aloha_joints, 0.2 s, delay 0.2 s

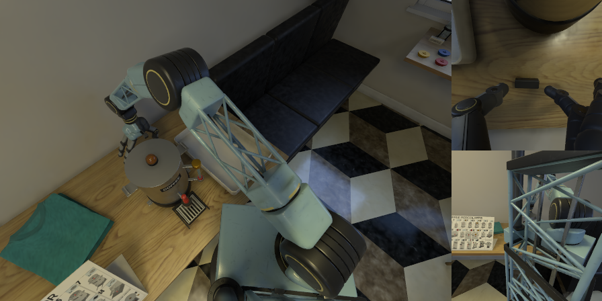R joints -48 64 13 70 -11 56 -77, 507 656 64, -12 -9 -99, -74 67 3, 72, tips 0 -49 175, 30 124 157, 0 46 178, -30 124 157. Torso joints 569. Base. Camera 7 209 924, 50 4 -86, 8 -100 0
[-0.830, 1.110, 0.227, 1.218, -0.188, 0.975, -1.347, 0.47, 0.000, -0.049, 0.175, 0.030, 0.124, 0.157, 0.000, 0.046, 0.178, -0.030, 0.124, 0.157, 0.569, 0.000, 0.000, 0.000]

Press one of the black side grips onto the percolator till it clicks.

[-0.832, 1.121, 0.226, 1.212, -0.189, 0.974, -1.348, 0.48, 0.000, -0.049, 0.175, 0.030, 0.125, 0.157, 0.000, 0.047, 0.178, -0.030, 0.124, 0.157, 0.569, 0.000, 0.000, 0.000]
